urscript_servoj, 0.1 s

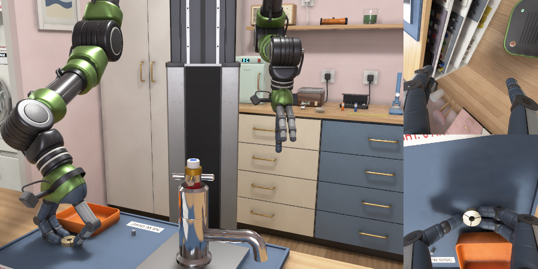R joints 10 23 47 46 -66 86, 599 -229 8, 2 4 -100, -39 -92 -4, 25, tips 0 -21 130, 12 21 131, -12 21 131. L joints 0 -39 128 0 -104 0, 254 220 122, 44 0 -90, -90 0 -44, 126, tips 0 75 145, 12 -74 147, -12 -74 147. Torso joints 817. Base. Camera 1268 41 375, -97 -3 -22, -3 100 0
servoj([0.1666, 0.4074, 0.8192, 0.7975, -1.1602, 1.4956]) # right
rq_move(205) # right
set_thumb([0.000, -0.021, 0.130]) # right
set_index([0.012, 0.021, 0.131]) # right
set_middle([-0.012, 0.021, 0.131]) # right
servoj([-0.0023, -0.6729, 2.2415, 0.0022, -1.8112, 0.0023]) # left
rq_move(0) # left
set_thumb([0.000, 0.075, 0.145]) # left
set_index([0.012, -0.074, 0.147]) # left
set_middle([-0.012, -0.074, 0.147]) # left
set_torso([0.817])
set_base([0.000, 0.000, 0.0000])

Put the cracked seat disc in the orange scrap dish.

servoj([0.1676, 0.4082, 0.8129, 0.7988, -1.1584, 1.4918]) # right
rq_move(240) # right
set_thumb([0.000, -0.019, 0.129]) # right
set_index([0.012, 0.016, 0.131]) # right
set_middle([-0.012, 0.019, 0.131]) # right
servoj([-0.0047, -0.6725, 2.2422, 0.0025, -1.8124, 0.0048]) # left
